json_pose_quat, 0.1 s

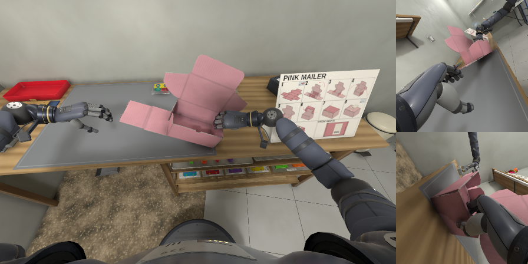R 554 -113 61, 46 42 -78, -18 91 38, 3, tips 15 41 123, 20 61 125, 3 57 125, -13 55 121, -28 57 110. L 521 374 132, 17 -47 -86, -28 82 -50, 70, tips 15 -4 125, 21 -90 125, 4 -89 125, -12 -90 122, -28 -92 108. Base. Head -2 52. Camera 123 -2 579, 62 -2 -79, -3 -100 0
{"right": {"position": [0.554, -0.113, 0.061], "rotation": [0.255, -0.039, 0.943, 0.212], "gripper": 0.003, "thumb": [0.015, 0.041, 0.123], "index": [0.020, 0.061, 0.125], "middle": [0.003, 0.057, 0.125], "ring": [-0.013, 0.055, 0.121], "little": [-0.028, 0.057, 0.110]}, "left": {"position": [0.521, 0.374, 0.132], "rotation": [0.046, -0.159, 0.952, -0.256], "gripper": 0.070, "thumb": [0.015, -0.004, 0.125], "index": [0.021, -0.090, 0.125], "middle": [0.004, -0.089, 0.125], "ring": [-0.012, -0.090, 0.122], "little": [-0.028, -0.092, 0.108]}, "base": [0.000, 0.000, 0.000], "head": [-0.029, 0.909]}

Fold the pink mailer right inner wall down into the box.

{"right": {"position": [0.556, -0.113, 0.059], "rotation": [0.254, -0.038, 0.943, 0.212], "gripper": 0.000, "thumb": [0.018, 0.068, 0.110], "index": [0.021, 0.044, 0.119], "middle": [0.004, 0.046, 0.119], "ring": [-0.012, 0.052, 0.119]}, "left": {"position": [0.544, 0.370, 0.144], "rotation": [0.036, -0.139, 0.956, -0.256], "index": [0.022, -0.090, 0.125]}}
